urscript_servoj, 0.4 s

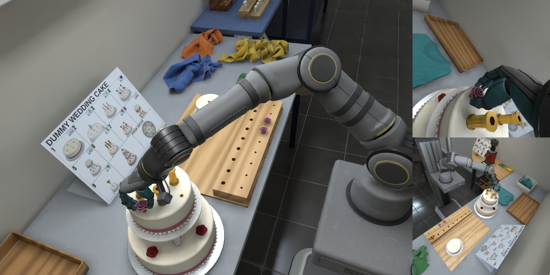R joints 11 46 63 82 111 -48 -130, 559 275 286, 0 2 -100, 95 31 1, 24, tips 12 19 105, 20 55 106, 5 56 105. Torso joints 589. Base. Camera 183 552 902, 37 -60 -71, -90 -42 -11
servoj([0.1951, 0.8042, 1.0931, 1.4345, 1.9383, -0.8305, -2.2746])
rq_move(181)
set_thumb([0.012, 0.019, 0.105])
set_index([0.020, 0.055, 0.106])
set_middle([0.005, 0.056, 0.105])
set_torso([0.589])
set_base([0.000, 0.000, 0.0000])

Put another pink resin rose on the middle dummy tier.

servoj([0.1883, 0.8177, 1.0694, 1.4548, 1.9101, -0.8012, -2.2435])
rq_move(226)
set_thumb([0.013, 0.034, 0.102])
set_index([0.019, 0.047, 0.103])
set_middle([0.005, 0.049, 0.103])
set_base([0.000, 0.000, -0.0001])
